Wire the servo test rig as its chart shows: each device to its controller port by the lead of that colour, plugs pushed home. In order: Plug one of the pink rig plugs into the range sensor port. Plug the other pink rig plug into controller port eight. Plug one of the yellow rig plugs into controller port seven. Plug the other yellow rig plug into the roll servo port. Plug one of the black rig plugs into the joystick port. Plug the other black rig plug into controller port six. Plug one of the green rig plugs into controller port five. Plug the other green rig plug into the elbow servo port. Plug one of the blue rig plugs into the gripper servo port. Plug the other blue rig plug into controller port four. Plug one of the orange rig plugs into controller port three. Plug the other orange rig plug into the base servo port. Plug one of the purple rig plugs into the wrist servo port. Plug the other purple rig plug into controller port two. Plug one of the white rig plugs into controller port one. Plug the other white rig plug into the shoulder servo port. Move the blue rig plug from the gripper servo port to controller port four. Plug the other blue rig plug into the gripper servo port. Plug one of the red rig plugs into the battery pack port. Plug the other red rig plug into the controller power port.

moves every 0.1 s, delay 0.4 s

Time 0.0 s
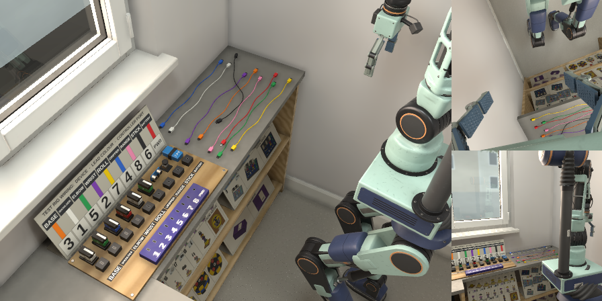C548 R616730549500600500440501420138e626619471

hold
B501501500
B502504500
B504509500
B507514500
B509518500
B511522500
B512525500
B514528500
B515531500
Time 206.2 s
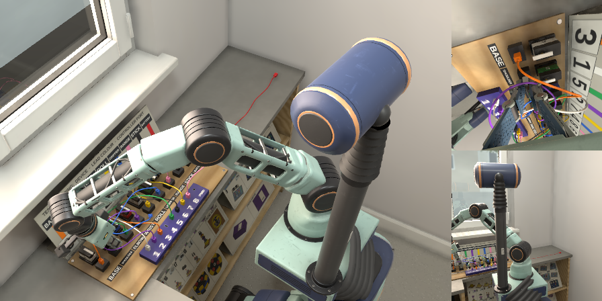C548 R422783421515594530413498549011e488675417

R501507502
R501509502
R501512502
R501514502
R500501501
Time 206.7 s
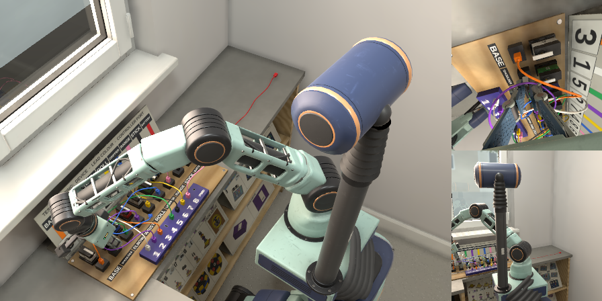C548 R422783421515594530413498549011e488675417

hold
hold
hold
hold
hold
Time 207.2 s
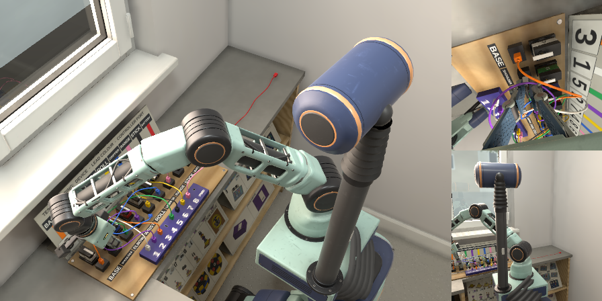C548 R422783421515594531413498549011e488676417

R501501502500500500510
R501501502500500500509
hold
hold
R499501502
hold
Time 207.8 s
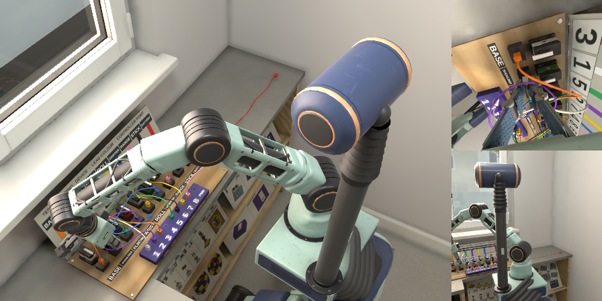C548 R422783422515594530413498549015e488676417

hold
R499500502
R499498501
R499496501
R500500501
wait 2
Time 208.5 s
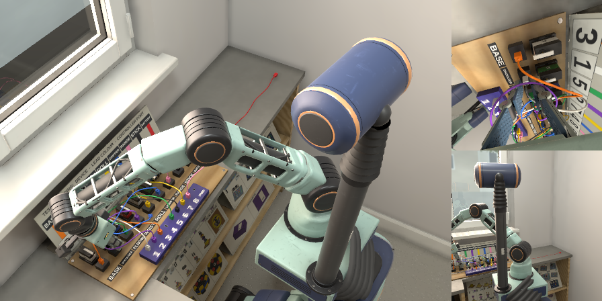C548 R422783421515594531413498549019e488675417

R499501500
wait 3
R499498500
R499496500
R499494499
R499494499
R500494499
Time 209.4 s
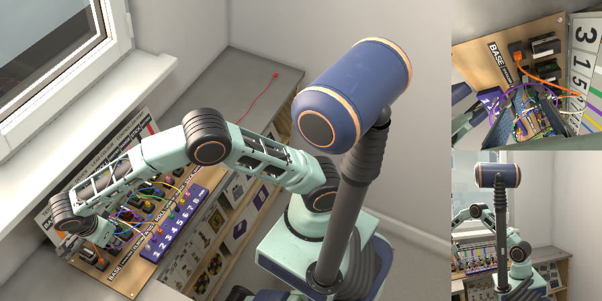C548 R422782422515594531413498550019e488675417

R501495499
R501495499
R501495499
R501495498
R501494498
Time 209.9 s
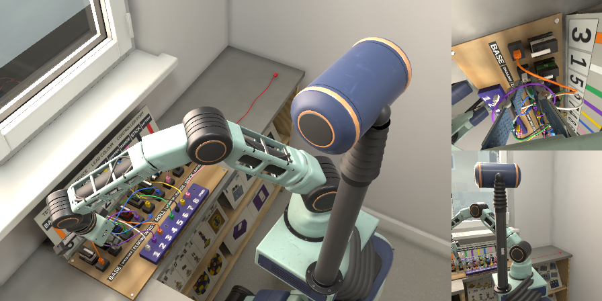C548 R422780421515594531413498549020e489674417

R501494498
R501494499
R501495499
R501494499
R501494499
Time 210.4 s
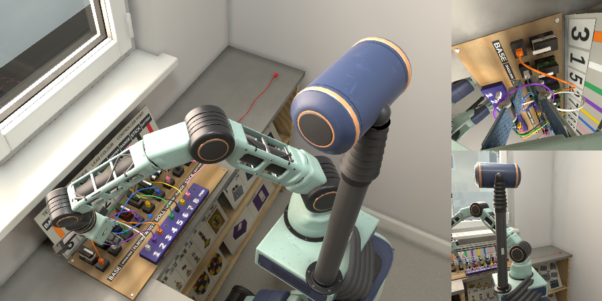C548 R422777421515594531413498549020e490673417

R501495499
R500495499
R500494499
R500494499
R501494500
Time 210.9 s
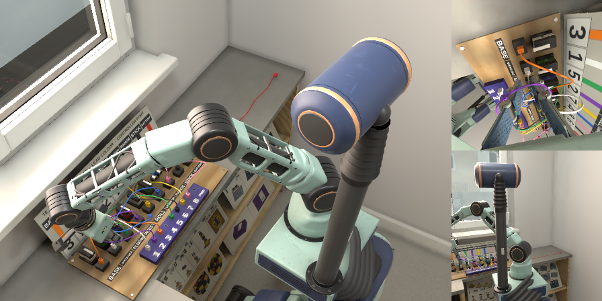C548 R423774420515594531413498549020e491672417

R501494500
R500494500
R500494499
R500496499
R500498500
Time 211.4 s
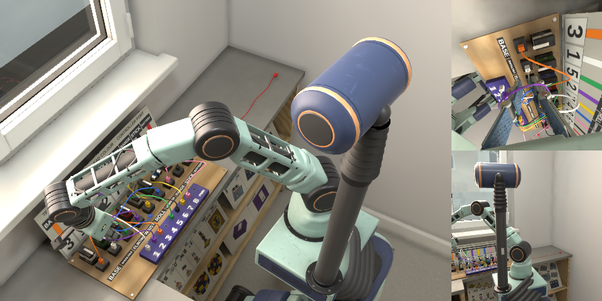C548 R423771420515594531413498549020e492671417

hold
hold
R501499501
R502498502
R503498503
R504498503
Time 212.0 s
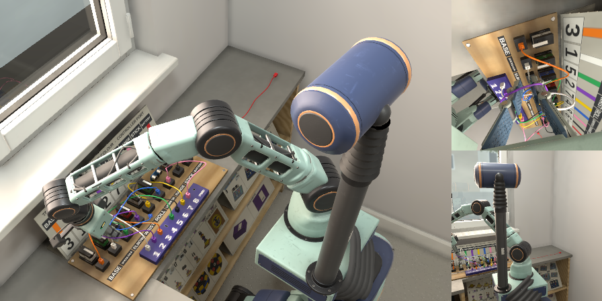C548 R423768419515594531413498549020e493670417

R504497503
R504497503
R504497504
R503497503
R501495502
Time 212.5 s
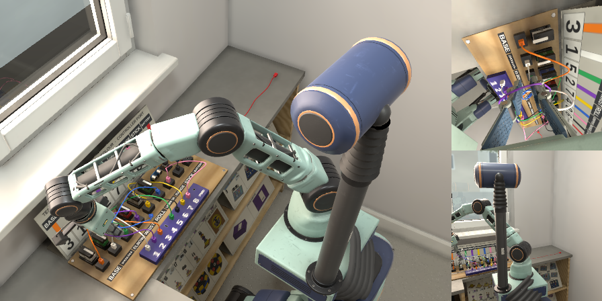C548 R425767421515594531413498549020e494669417

R500494501
R500494500
R501495500
R501495500
R501494501
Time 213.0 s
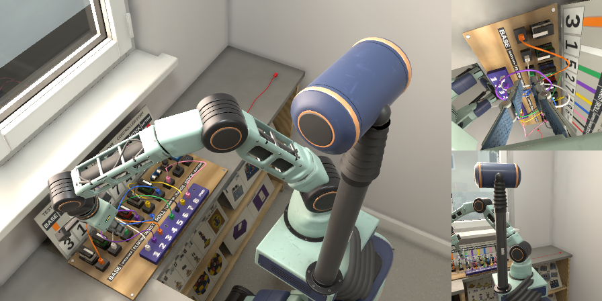C548 R426765422515594531413498549020e496667418

R501494501
R500494501
R500494500
R500494500
R501494501
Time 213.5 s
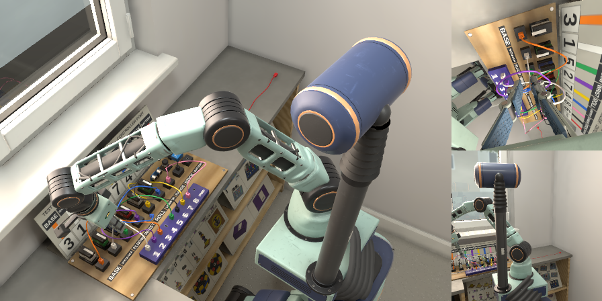C548 R426762422515594531413498549020e497666419

R501495501
R500495501
R500497500
hold
R500500500
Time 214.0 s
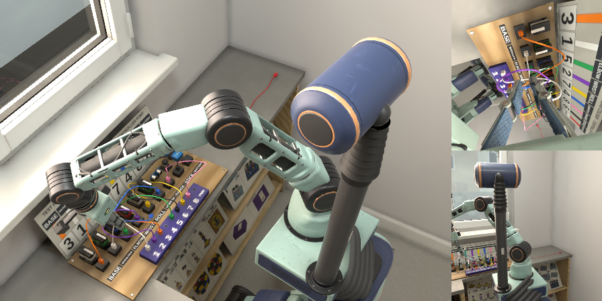C548 R427759423515594531413498549020e498665419

hold
R500500500
hold
hold
R499496499
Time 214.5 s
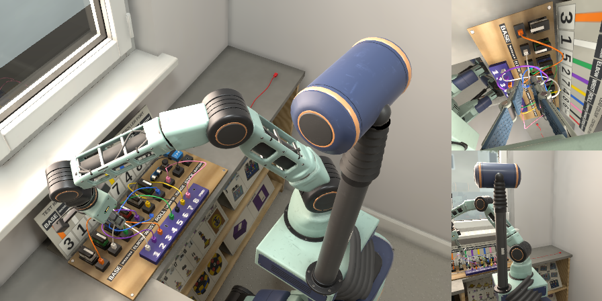C548 R426758423515594531413498549020e498665419

R498491497
R498482496500498499500
R498474496499494498500
R501465501497486497500
R504462508495479496500
R507467515494471494500
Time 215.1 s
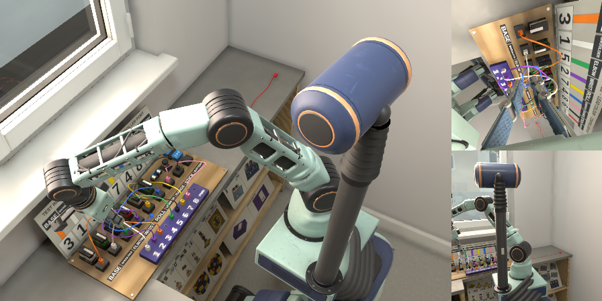C548 R426755422515594531413498549020e499665419

R509477519494464493500
R511489521494461494500
R511497522495461495500
R511501523496461496500
R511501522496460496500
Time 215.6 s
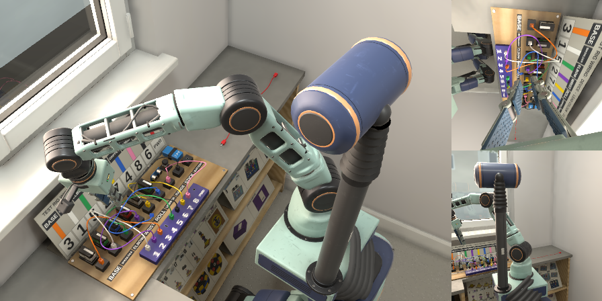C548 R428737426511595528401508512020e505659423

R511500522496460495500
R510501522496460495500
R511502522495460495500
R512501522495460495500
R511501522495459496500
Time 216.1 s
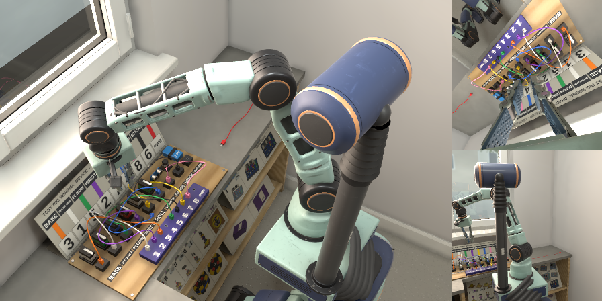C548 R434736438499597524420513441020e519651431

R510502522496460496500
R511502522496460495500
R511501522496460495500
R511502522496460496500
R511506522496460496500
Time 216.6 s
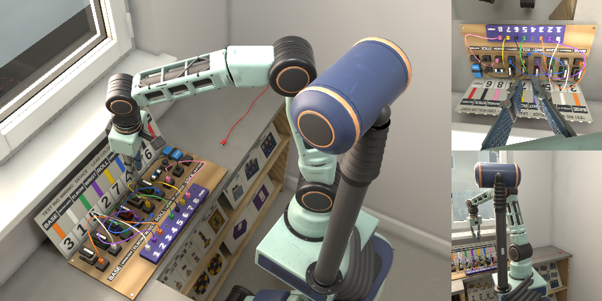C548 R440736450493599512484510402020e530647437

R509516519496463497500
R507527517496465498500
R505540514498470500500
R502548510498475501500
R501548506499483501500
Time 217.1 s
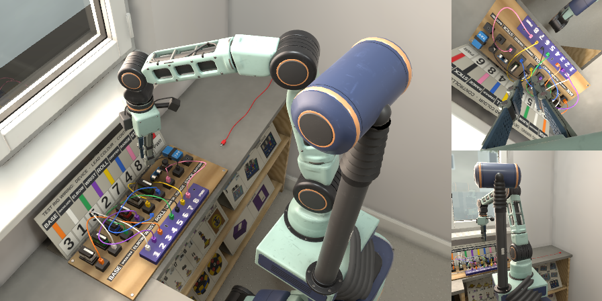C548 R446739462496600500555502417020e532646442

R501544504500491501500
R501538501500496501500
R500530500
R500520500
R500511500
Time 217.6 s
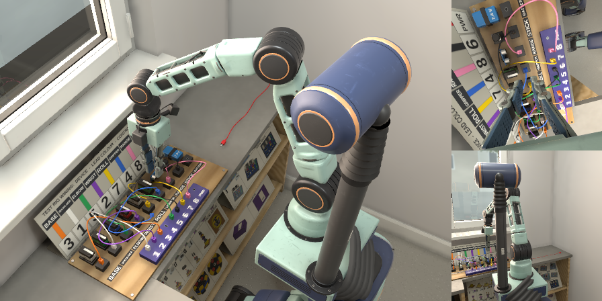C548 R447762468498600494586499449020e525650450

R500505500
hold
hold
hold
R500508500
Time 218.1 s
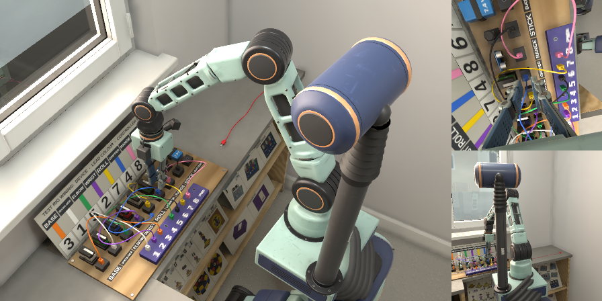C548 R448774468497600494587499451020e520653453

R500516500499501500500
R500518500
R500515500
R500511500
R500511499500500500481
R499506500
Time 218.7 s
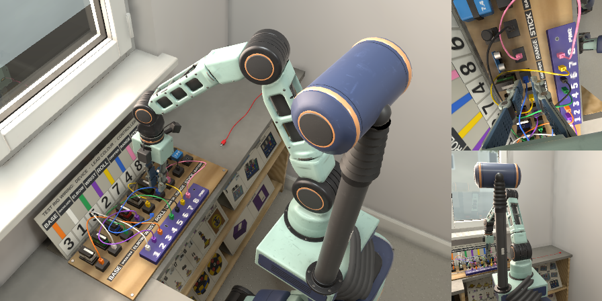C548 R448778468497600493587499450020e518654455

hold
hold
hold
hold
hold
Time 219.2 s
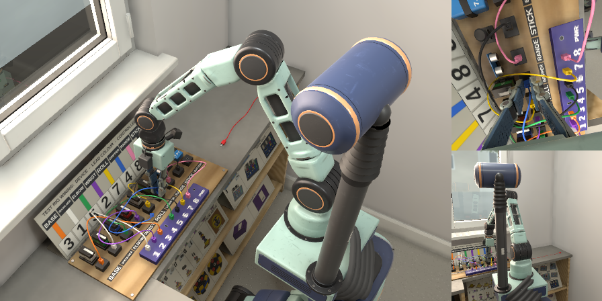C548 R448783468496600493587500450012e516656456

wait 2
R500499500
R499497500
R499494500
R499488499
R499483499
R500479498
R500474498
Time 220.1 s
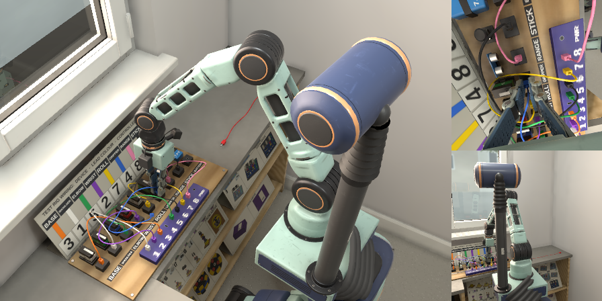C548 R447783468497600493587499450011e516656456

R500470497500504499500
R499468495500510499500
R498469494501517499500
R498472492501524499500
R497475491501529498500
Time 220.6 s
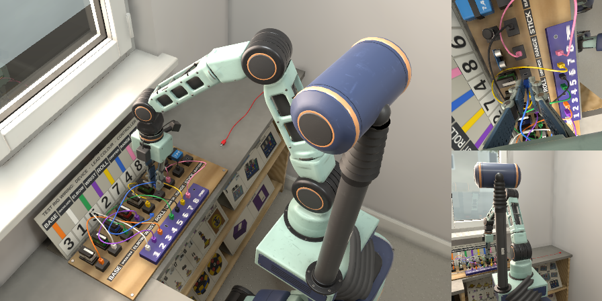C548 R447773467496600493587500450012e520653453

R497476491501532498500
R497476491502533498500
R498476490502533498500
R497476491502534498500
R497477491501534498500
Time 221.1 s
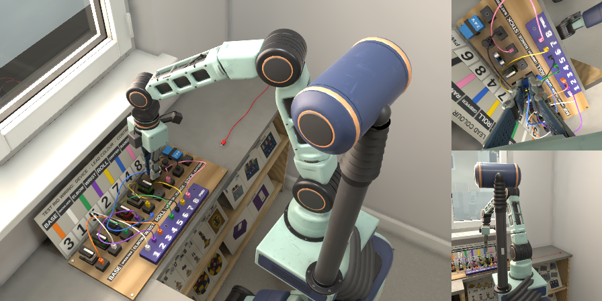C548 R446756463496600496563499422011e526649446

R497478491501534499500
R497480490502534500500
R497482489502534501500
R497485490502534501500
R497487490503534502500
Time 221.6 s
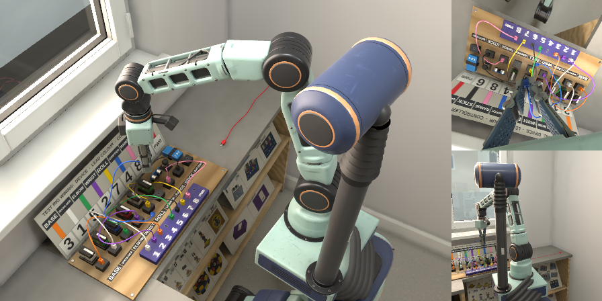C548 R445743458499600501505501400011e529647441

R497488490503534502500
R497488489503534503500
R496488490503533502500
R496488490503533502500
R496488490503534502500
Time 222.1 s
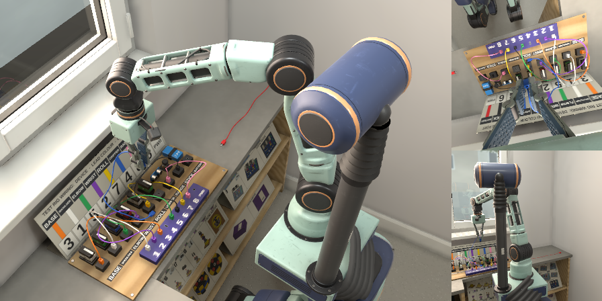C548 R443734453499600506444504417011e530647438

R497488489503534503500
R497488489503534503500
R497487489503534503500
R497487490503533502500
R497487491503531502500
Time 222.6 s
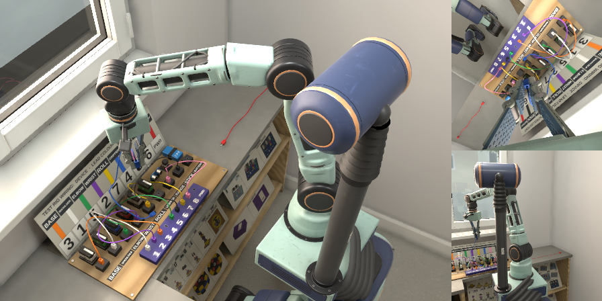C548 R441727447501599512406504467011e529647435

R497487492502528502500
R498485493502521502500
R499483495501514501500
R500482498501507500500
R500481500500502500500
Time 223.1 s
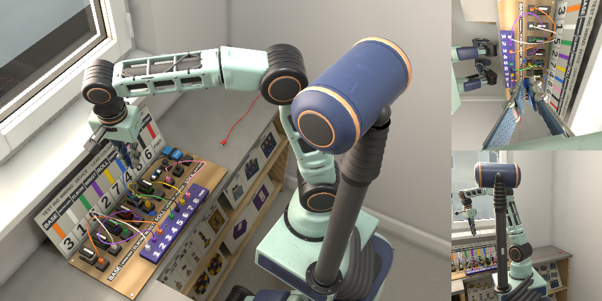C548 R439720441505599516404500528011e525648432

R500482500
R500485500
R499490500
R500494500
R500497500
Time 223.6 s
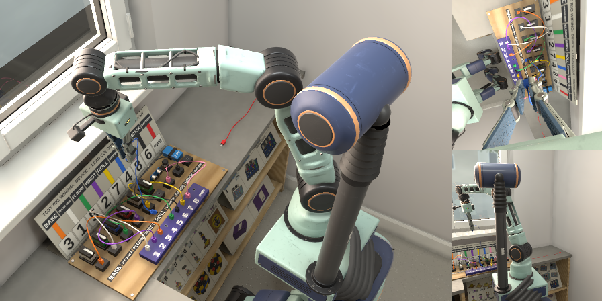C548 R439711439506598516413498549011e523649431

hold
hold
hold
hold
hold
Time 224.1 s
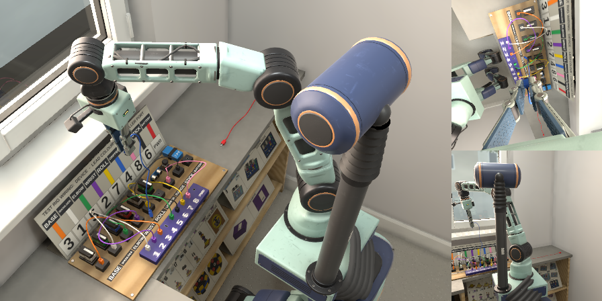C548 R439706439506598516413498549011e522649431

hold
R500498500
R500495500501500501500
R501491500502500502500
R501486499502500503500
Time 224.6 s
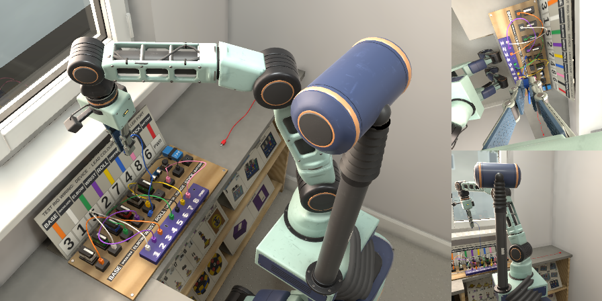C548 R439706439506598516413498549011e522649431

R501480498502500505500
R501477498503500505500
R501475499503500505500
R501475499503500506500
R501473498503500506500
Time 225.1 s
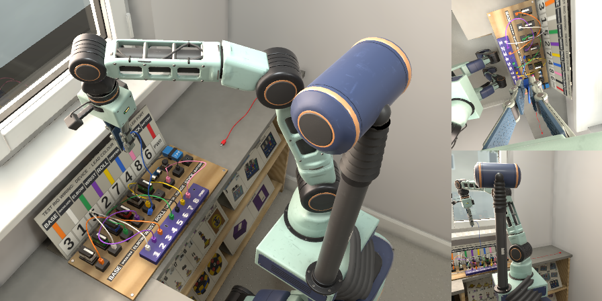C548 R439702439504598518413494549011e523649431

R501474499503500506500
R501476501503500505500
R504478503503500504500
R506482508502500503500
R508487514501500502500
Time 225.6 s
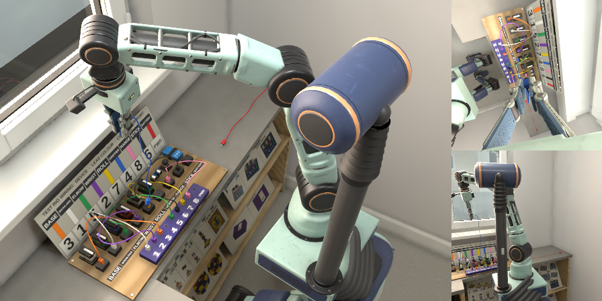C548 R440688438493597524414482548011e528647430

R511492522
R514496526500501499500
R516499530499501498500
R516501531499500497500
R516501532499500497500
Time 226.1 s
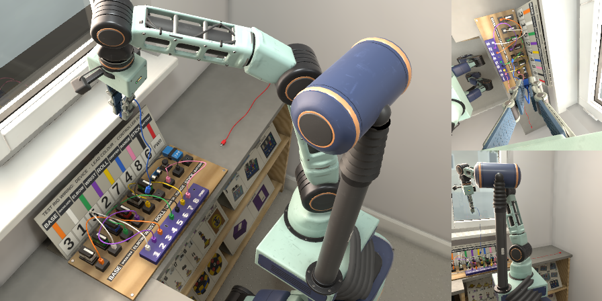C548 R442677441486595527416474547011e533646430

R516501532499500497500
R516501532499500497500
R516501532499500497500
R516501532499500497500
R516501531499500497500
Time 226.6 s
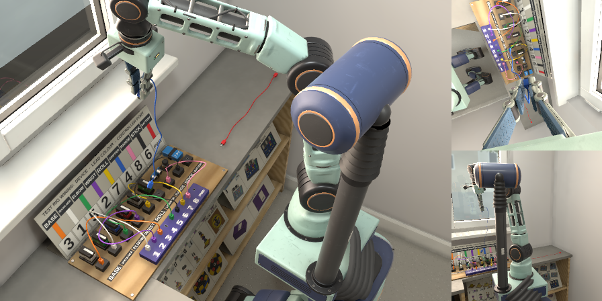C548 R450676457490596526415478548011e539644433

R516500531499500498500
R516500532499500498500
R516501532499500497500
R516501532499501497500
R515501531499500497500
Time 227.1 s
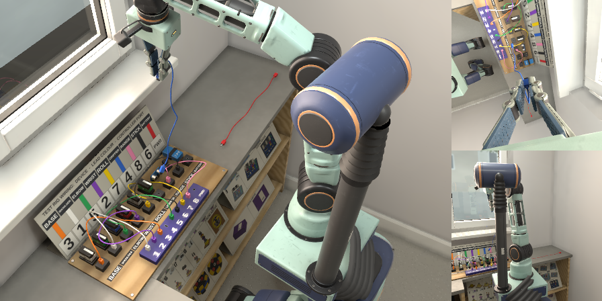C548 R459677475494597523414483548011e541644436

R516501532499500497500
R515501531499500498500
R516501531499500498500
R517501532499500497500
R516501532499500497500
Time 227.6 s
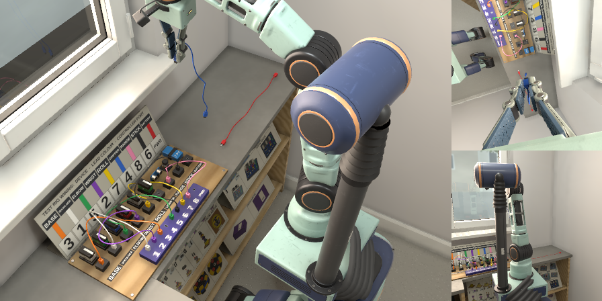C548 R468677492499598521413489549011e540644439

R514502530499501498500
R514504528499501498500
R511507522500500498500
R508512517500500498500
R505516510
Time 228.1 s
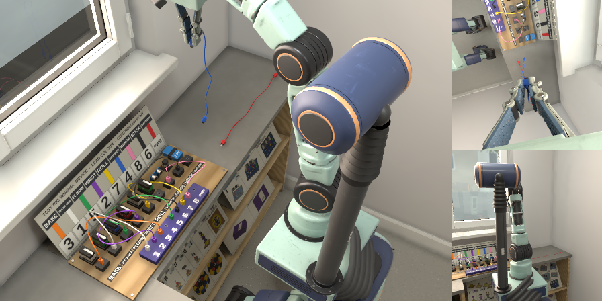C548 R477678510504598518413494549011e535646445

R503520505
R501522501
R500523500
R500523500
R500522499
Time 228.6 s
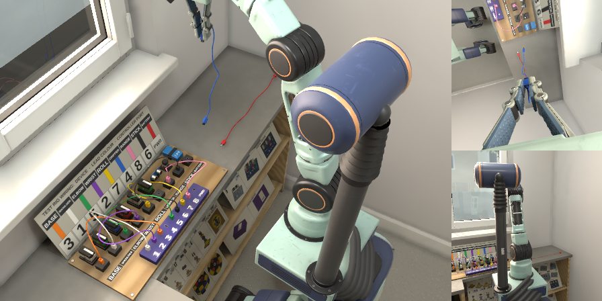C548 R482683521507598516413498550011e533647449

R500518499
R500515500
R500510500
R500505500
R500502500
